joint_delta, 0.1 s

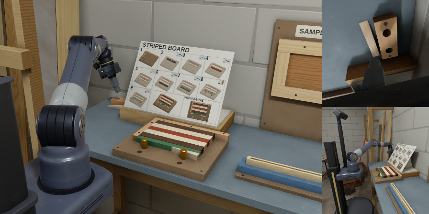R joints -28 72 21 -22 97 114, 659 225 90, 2 -40 -92, 100 6 0, 0. Torso joints 507. Base. Camera -556 -619 601, 83 42 -38, 46 -89 2

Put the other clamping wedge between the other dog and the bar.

R502498520498481503500 B500500500
